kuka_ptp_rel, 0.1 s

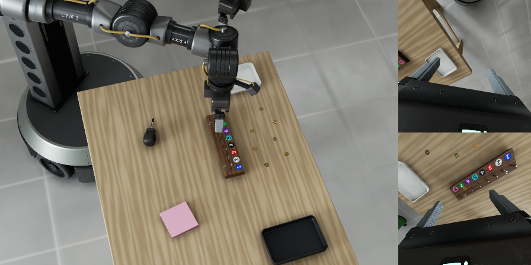R joints 84 -13 -20 10 79 -109 91, 699 -175 103, 0 0 -100, 44 -90 0, 110. L joints 110 6 -106 71 -84 23 154, 594 93 140, 0 0 -100, 0 100 0, 110. Torso joints 645. Camera 1103 -1022 1524, -25 45 -85, 87 49 1

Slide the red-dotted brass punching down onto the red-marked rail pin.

R: PTP_REL {A1 -0.63, A2 0.10, A3 0.41, A4 0.58, A5 -0.75, A6 0.32, A7 0.74}
R: GRIP(72.1)
L: PTP_REL {A1 -0.02, A2 -0.05, A3 -0.04, A4 -0.10, A5 0.00, A6 0.03, A7 -0.06}
